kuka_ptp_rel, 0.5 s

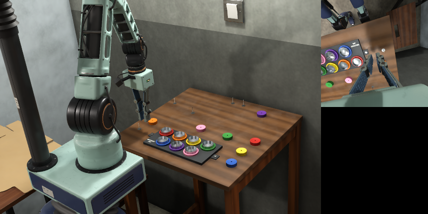R joints -18 22 8 123 -7 35 31, 391 171 72, 1 -1 -100, 0 100 -1, 14. Torso joints 341. Base. Camera -661 -924 882, 64 61 -46, 65 -76 -11

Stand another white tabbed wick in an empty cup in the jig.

PTP_REL {A1 -1.67, A2 4.36, A3 2.28, A4 -4.93, A5 -1.37, A6 1.88, A7 4.52}
